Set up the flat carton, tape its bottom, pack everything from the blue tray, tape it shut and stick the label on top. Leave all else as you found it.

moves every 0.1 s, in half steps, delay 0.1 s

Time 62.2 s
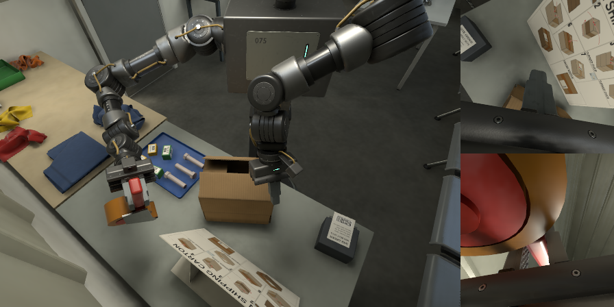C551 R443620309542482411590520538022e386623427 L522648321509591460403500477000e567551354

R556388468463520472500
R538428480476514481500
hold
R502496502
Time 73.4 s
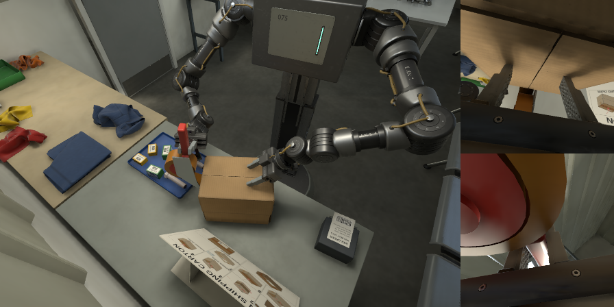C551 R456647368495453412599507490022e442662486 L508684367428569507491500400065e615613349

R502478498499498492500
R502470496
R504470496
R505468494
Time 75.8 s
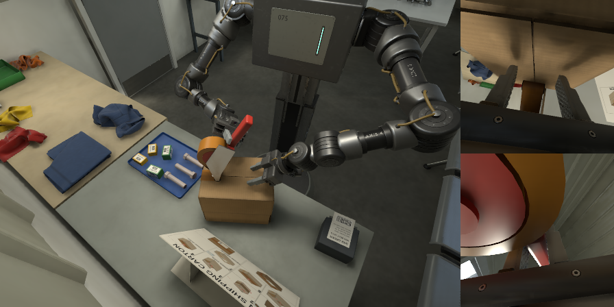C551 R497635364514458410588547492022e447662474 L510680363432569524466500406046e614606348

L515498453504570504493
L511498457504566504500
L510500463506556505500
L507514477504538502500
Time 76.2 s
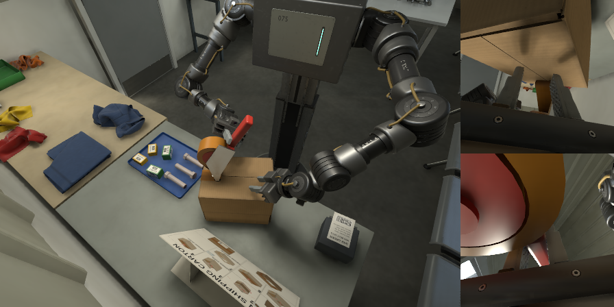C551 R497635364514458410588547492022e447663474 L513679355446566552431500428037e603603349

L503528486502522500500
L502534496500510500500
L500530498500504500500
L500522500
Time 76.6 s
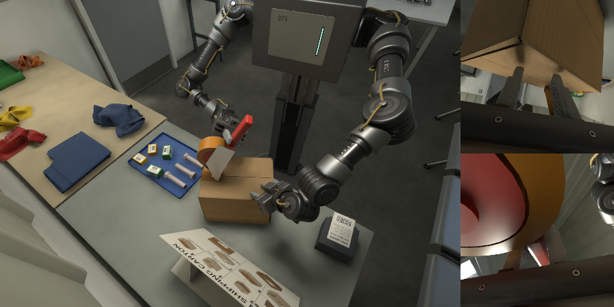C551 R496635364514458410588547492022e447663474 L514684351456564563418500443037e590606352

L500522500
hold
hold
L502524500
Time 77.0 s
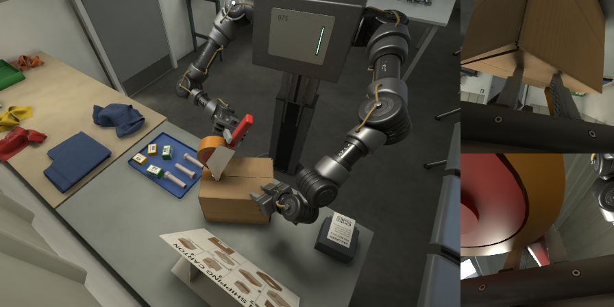C551 R497635365514458411588547491022e447663474 L514684351456563564417499444037e589607353

hold
hold
R515510494502500500500 L500522500
R535514490503500506500
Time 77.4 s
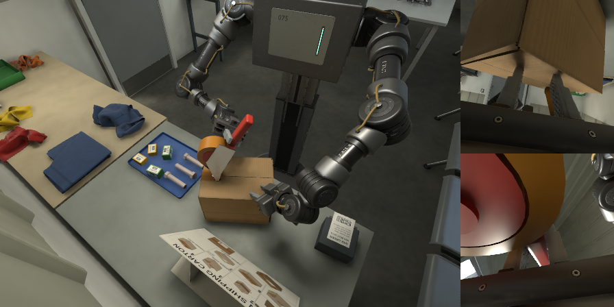C551 R497635364514458410588548491022e447663474 L514684352456563564417499444037e589607353

R554516488503500508500e528510479
R566518487503500510500e535514474
R580522486503500512500e545520471
R588526483502500516500e552524467
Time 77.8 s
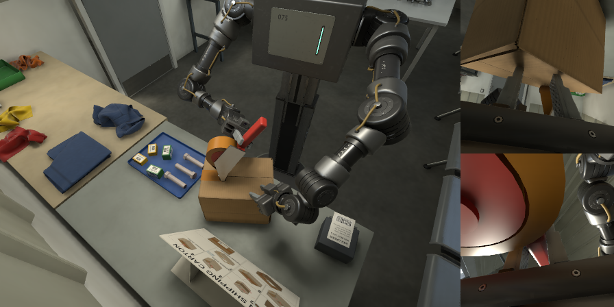C551 R507636363517460410583555492022e451664470 L514684351456563564417499444037e589607353

R594530484504500519500e558522466
R598532482504500519500e562522466
R602534483504500517500e568522467
R602536483504500517500e572522467
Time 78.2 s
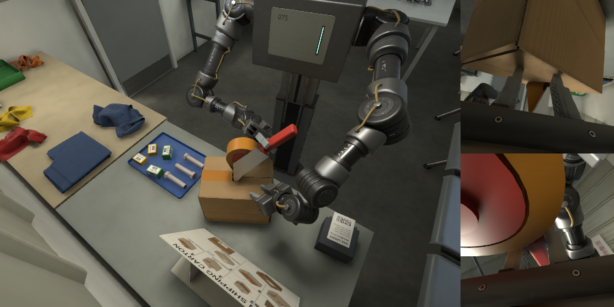C551 R526641361524465409572569492022e461668463 L514684351456563564417499444037e589607353

R600538485504500517500e574522470
R598538484502500514500e575520472
R592534484503500510500
R584528485503500506500
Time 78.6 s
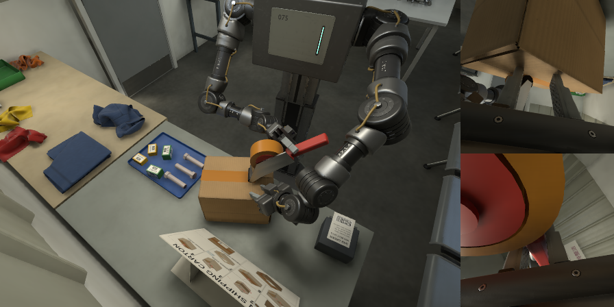C551 R548647359529471409559580493022e475671456 L514684352456563564417499444037e589607353

R572522488502500500500
R564518489502500496500
R553512490
R547510491501500492500
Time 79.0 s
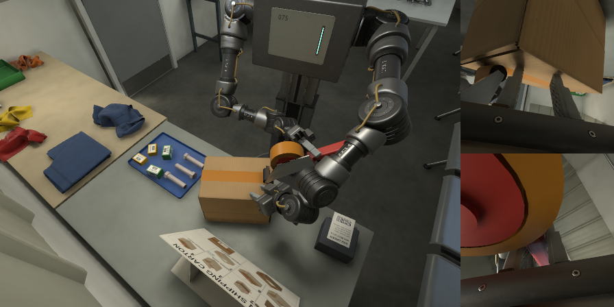C551 R564650358532475409552585494022e488672452 L514684352456563564417499444037e589607353

R539510492501500494500
R529514491500500498500e533500495
R517516494501500506500e513496493
R502524496501500508500e498498498
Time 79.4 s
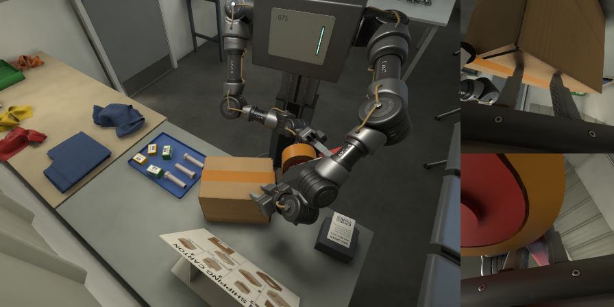C551 R574652357531474409554584495022e498673451 L514684351456563564417499444037e589607353

R490526497501500510500
R484522496501500512500
R488522497503500512500
R488528497503502512500
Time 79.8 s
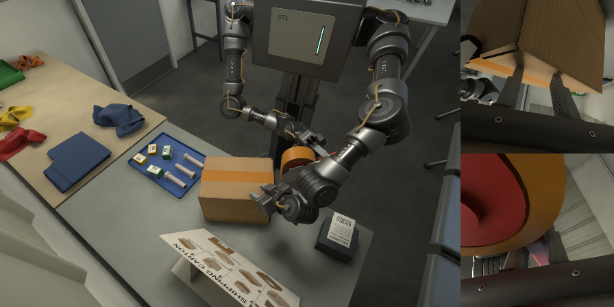C551 R573656357533476409550586495022e496674451 L514684351456563564417499444037e589607353

R488532497502502514500
R486532497
R480522496501502506500
R474510497500500500500
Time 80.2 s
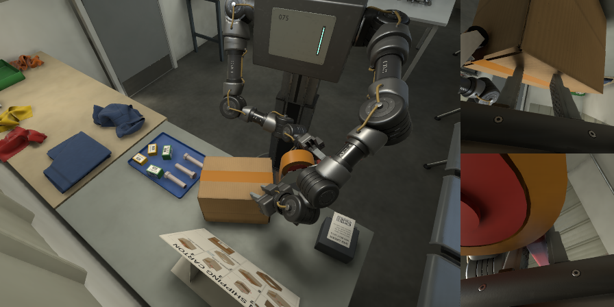C551 R573662357533478408547588496022e496675453 L514684351456563564417499444037e589607353

R462490498499502492500
R454474499498502482500
R446466500496502477500
R443468502496502477500
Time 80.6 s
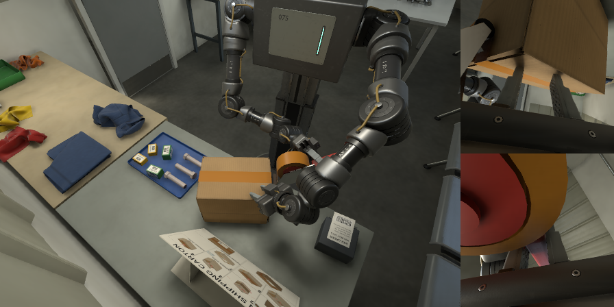C551 R568660358531473409557582495022e494675455 L514684351456563564417499444037e589607353

R448472500498502482500e477500508
R456482499500502486500e479498506
R470490497498504496500e486498500
R482498496
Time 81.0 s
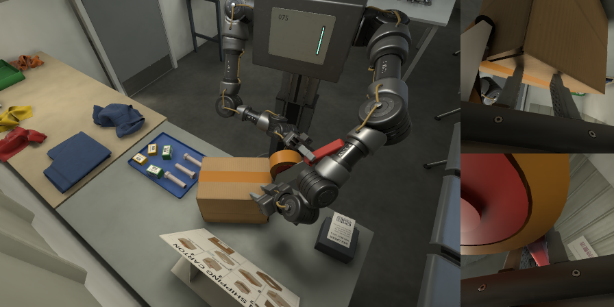C551 R560654358525466409572569494022e491676457 L514684351456563564417499444037e589607353

hold
R488500495501502508500
hold
hold
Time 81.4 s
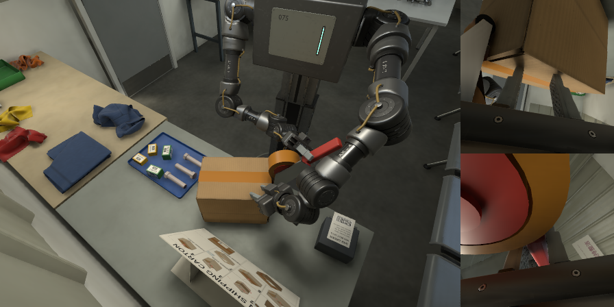C551 R559653359524465409573568494022e491676457 L514684351456563564417499444037e589607353

R535514490502502520500 L500518500
R576524484503502532500 L500514498
R586510487504500539500 L500510498
R563490491506500537500 L502506496
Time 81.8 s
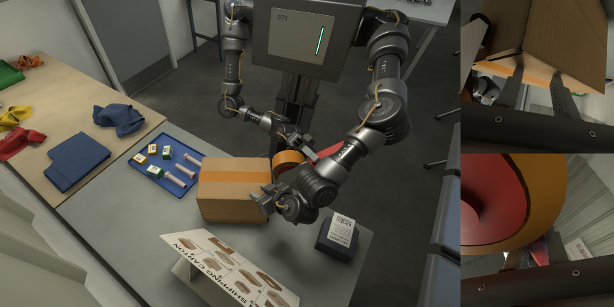C551 R566656358527468409566575493022e496676455 L513684351456563564417499444037e589607353

R541474494506500539500e494474461 L502502498
R520468498504500537500e480472462 L498498500
R480464502501500524500e456476477 L498496500
R443462508e430482495 L498492498
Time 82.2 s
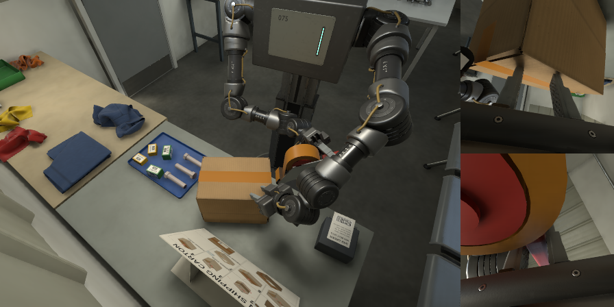C551 R575651356534480408542591496022e495671447 L514684350456564563418500443037e589606353

R410462510500498502500e409482508 L500490498
R394464513500498498500e398480517 L498490500
R388468514502498496500e391472522 L498490500
R388472516510498497500e385460524 L498492498
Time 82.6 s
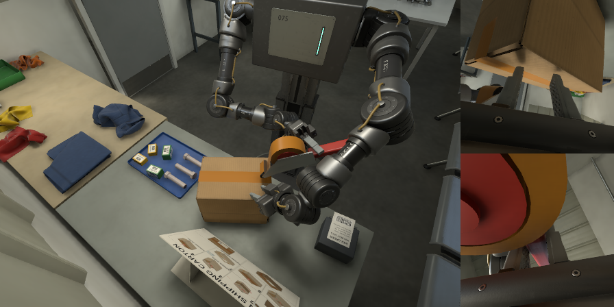C551 R560645358534481408542591497022e480668449 L514682350456564563418500443037e589605353

R385480518530494501500e359428519 L500490498
R385486522546488505500e334382514 L502492498
R378494531551488508500e325342521 L500490498
R375502541551490510500e339320535 L498490500
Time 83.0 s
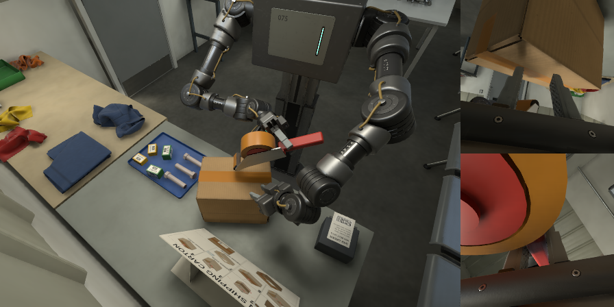C551 R537641361538498408543589516022e452655453 L514680349456564563418500443037e590603353

R378512549547490509500e372328551 L498490500
R382518554543492509500e400350566 L502490500
R385524558539494508500e425384578 L502490498
R387528560535496508500e445412585 L502490498
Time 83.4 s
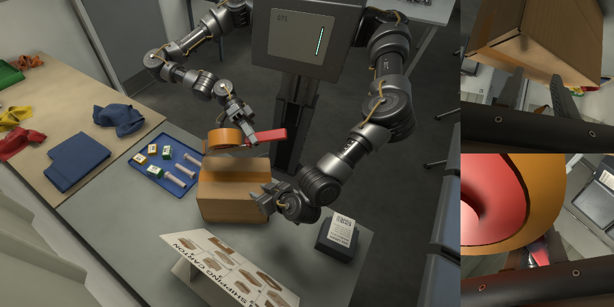C551 R511643370544529415537580546022e425622463 L513678349457564563418500443037e590602352

R387534562531496507500e456436592 L500492498
R388536564528498505500e466450595 L500490498
R388538566524500505500e476462594 L500492498
R390538567522502504500e482472595 L506490497496500502500
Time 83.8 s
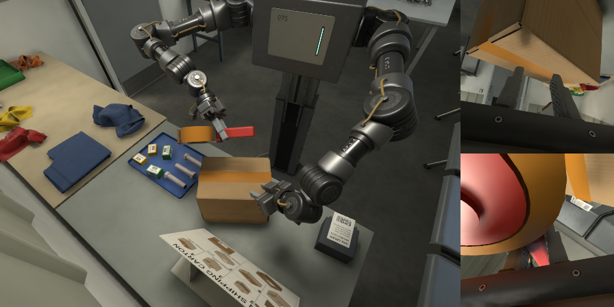C551 R485650384544550425534568565022e414607487 L513676348456564563418500443037e590601352

R394540567520504502500e491480586 L531486489477508510500
R396540567518508502500e495484584 L562480481456514519500
R398540568516508504500e500488578 L581476477443520524500
R400542570516510504500e502488573 L585474479439522522500e612426484
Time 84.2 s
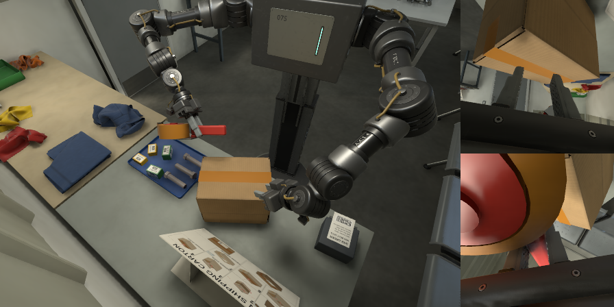C551 R465658396542559430535560572022e412604501 L519674346455571554415486449037e599593349

R398544570518512502500 L581472477440524518500e603442493
R394546569518512500500 L579474476440526514500e603458499
R394544567518512500500 L577474476441528510500e596464504
R396544567520514500500 L579476476439528506500e589470510
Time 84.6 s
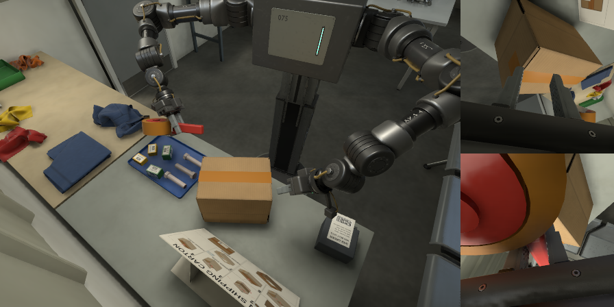C551 R443667409537567435541551576022e412602515 L536668342452583528413457476037e622581348

R398544568522516498500 L581474475439530502500e581466515
R396544567525516497500 L585474475440530498500e583476517
R396544567527516495500 L583472475440530494500e578482518
R394546567529516495500 L581472475441530492500e578492520
